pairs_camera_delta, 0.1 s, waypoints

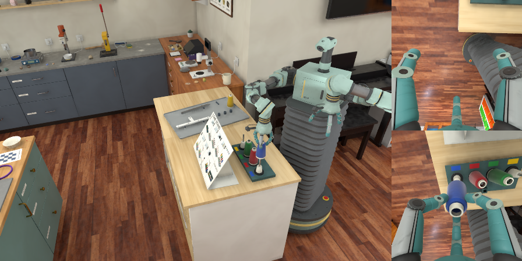R 371 74 1589, 5 82 57, 37 -55 75, 37, tips 0 -27 146, 23 13 146, -23 13 147. L 676 -28 1471, 5 82 57, -72 -37 59, 142, tips 0 82 147, 71 -41 147, -71 -41 147. Base. Camera 1232, -5 -82 -57

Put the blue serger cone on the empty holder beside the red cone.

R: position x=+0 y=+6 z=+4 rotation rx=-0.2 ry=+0.1 rz=-0.3 grip=-14 thumb thumb_x=+0 thumb_y=+11 thumb_z=-4 index index_x=-13 index_y=-9 index_z=-6 middle middle_x=+13 middle_y=-8 middle_z=-5 | L: position x=+0 y=+0 z=+0 rotation rx=-0.1 ry=+0.0 rz=+0.0 | base forward=+0 left=+0 turn_left=+0.0
